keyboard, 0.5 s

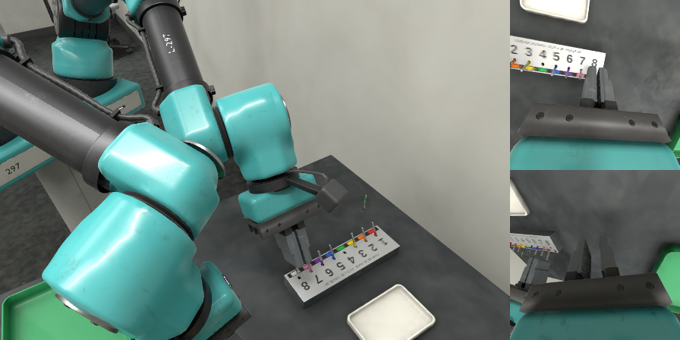R -60 396 177, 28 95 11, -81 30 -51, 17. L 33 398 296, 25 86 -44, -87 0 -49, 2. Camera 467, -4 64 77, 100 6 0

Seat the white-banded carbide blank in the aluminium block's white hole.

L> d2 f8 s3 x2
